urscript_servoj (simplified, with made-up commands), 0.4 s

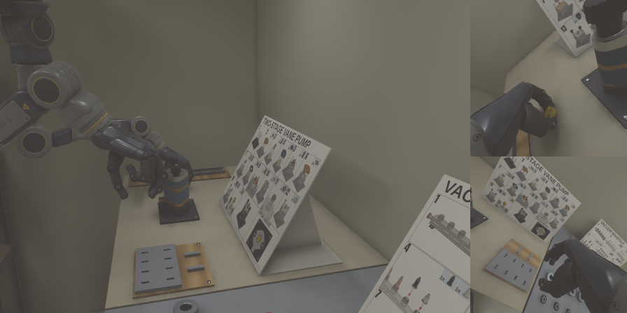R joints 24 -12 -3 134 13 -87 -19, 346 -253 1052, 0 0 -100, 100 0 0, 36, tips 15 21 124, 23 72 125, 6 73 125, -10 40 66, -21 39 60. L joints 54 -3 -37 89 11 -51 -21, 457 264 869, 1 -1 -100, -100 -1 -1, 19, tips 15 -31 124, 23 -64 125, 6 -65 125, -10 -40 65, -21 -39 59. Torso joints 751. Base. Camera 379 -959 1308, 21 94 -27, 97 -22 -2
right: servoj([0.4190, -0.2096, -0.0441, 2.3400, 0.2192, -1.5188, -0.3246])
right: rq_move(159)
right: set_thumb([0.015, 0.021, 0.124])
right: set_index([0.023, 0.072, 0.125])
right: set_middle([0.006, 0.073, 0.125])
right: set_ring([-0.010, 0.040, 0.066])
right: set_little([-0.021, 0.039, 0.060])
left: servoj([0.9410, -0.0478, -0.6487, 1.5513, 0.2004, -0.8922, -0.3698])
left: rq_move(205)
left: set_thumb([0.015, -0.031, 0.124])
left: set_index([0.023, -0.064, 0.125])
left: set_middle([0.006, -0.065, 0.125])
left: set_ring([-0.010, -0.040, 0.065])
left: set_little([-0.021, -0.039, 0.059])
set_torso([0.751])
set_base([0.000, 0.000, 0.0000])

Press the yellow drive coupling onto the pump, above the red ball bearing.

right: rq_move(158)
right: set_index([0.024, 0.072, 0.125])
right: set_middle([0.006, 0.072, 0.125])
left: rq_move(251)
left: set_thumb([0.018, -0.061, 0.112])
left: set_index([0.021, -0.048, 0.120])
left: set_middle([0.005, -0.048, 0.119])
left: set_ring([-0.010, -0.040, 0.061])
left: set_little([-0.020, -0.040, 0.055])
set_base([0.000, 0.000, 0.0001])
